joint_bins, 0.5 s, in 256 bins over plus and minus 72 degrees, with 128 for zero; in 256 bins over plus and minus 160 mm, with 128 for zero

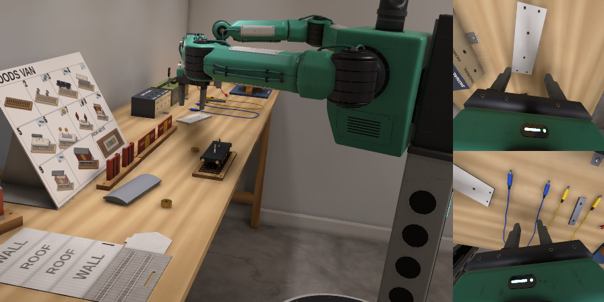R joints 99 39 -102 71 -81 86 -9, 720 -312 104, -1 1 -100, 65 -76 -1, 36. L joints 88 0 -88 58 87 -91 -33, 688 -74 68, -1 0 -100, -100 2 1, 74. Torso joints 593. Base. Camera -179 1354 463, 42 -85 -32, -88 -47 8

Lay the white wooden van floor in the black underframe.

121 120 129 81 129 129 110 82 127 112 126 103 128 131 119 170 129 128 128 128
